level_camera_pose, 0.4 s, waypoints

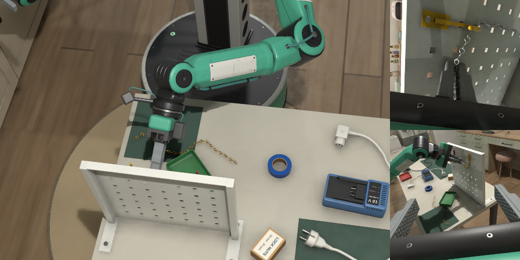R -564 1116 963, 76 19 -62, -63 -1 -77, 110. L -199 1262 644, -25 57 -79, 9 82 56, 5. Camera 2332, -8 86 50, 100 9 0
R359779491576519438437499423110 L450815411475557421509582556005

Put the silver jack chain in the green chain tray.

L453783417460559430473566570000
